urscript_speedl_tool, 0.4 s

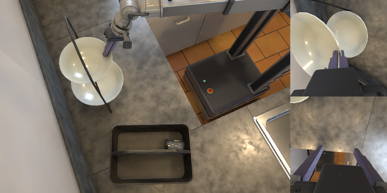R -103 841 706, 0 100 0, -40 0 92, 80. L -166 809 453, -46 86 -21, 78 50 37, 3. Camera 1124, -1 95 31, 100 1 0

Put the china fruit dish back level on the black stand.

speedl(in_tool([0.000, 0.000, 0.000, 0.00, 0.00, 0.00]), a=5) # right
rq_move(0) # right
speedl(in_tool([0.001, 0.007, 0.006, -0.08, 0.00, 0.00]), a=5) # left
rq_move(255) # left
